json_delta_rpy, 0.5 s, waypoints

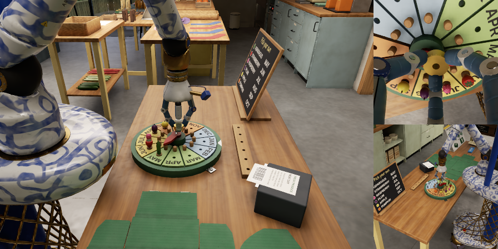R 323 285 106, 1 0 -100, -65 -76 -1, 23, tips 0 -19 146, 17 10 146, -17 10 146. Base. Camera 565 -410 527, -26 83 -50, 96 29 0

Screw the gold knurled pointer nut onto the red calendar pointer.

{"arm": {"position": {"x": -17.7, "y": 19.1, "z": -10.7}, "rotation": {"roll": 0.4, "pitch": 0.1, "yaw": 7.6}, "grip": 0.06, "thumb": {"thumb_x": 0.0, "thumb_y": 14.6, "thumb_z": -6.6}, "index": {"index_x": -17.8, "index_y": -10.8, "index_z": -9.6}, "middle": {"middle_x": 18.3, "middle_y": -10.4, "middle_z": -10.3}}, "base": {"forward": 0.3, "left": -0.5, "turn_left": 0.0}}
